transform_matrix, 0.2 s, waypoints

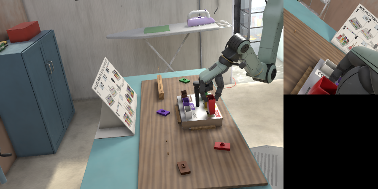R 323 392 137, 0 0 -100, 92 38 0, 12, tips 20 34 148, 21 76 150, 9 53 76, -13 51 68. Base. Camera 102 1487 724, 41 -80 -44, -91 -40 -12
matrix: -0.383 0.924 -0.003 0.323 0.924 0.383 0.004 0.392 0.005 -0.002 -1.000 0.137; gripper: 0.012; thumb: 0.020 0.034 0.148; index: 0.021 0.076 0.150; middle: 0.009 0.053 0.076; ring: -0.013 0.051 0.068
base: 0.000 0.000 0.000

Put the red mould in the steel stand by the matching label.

matrix: -0.383 0.924 -0.004 0.325 0.924 0.383 0.004 0.393 0.005 -0.002 -1.000 0.094; gripper: 0.000; thumb: 0.021 0.048 0.144; index: 0.023 0.062 0.146; ring: -0.013 0.051 0.067
